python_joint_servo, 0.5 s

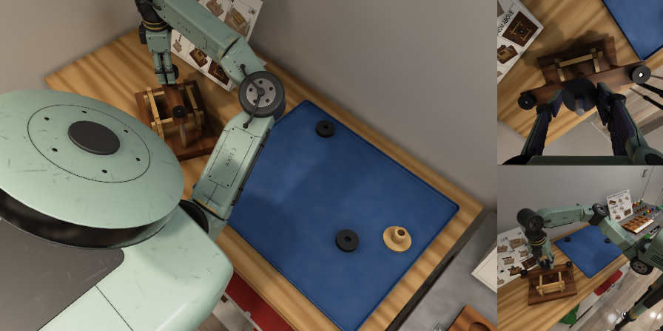R joints -7 118 -79 83 -65 103 137, 538 419 229, 2 -1 -100, -66 -75 -1, 56. Torso joints 610. Base. Camera 54 -348 1046, 42 39 -82, 70 -71 2
arm.servo_j([-0.117, 2.052, -1.382, 1.455, -1.126, 1.799, 2.389])
arm.gripper.move(0.056)
torso.move(0.610)
base.move(0.000, 0.000, 0.000)

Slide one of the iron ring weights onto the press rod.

arm.servo_j([-0.113, 2.047, -1.385, 1.465, -1.129, 1.791, 2.392])
arm.gripper.move(0.043)
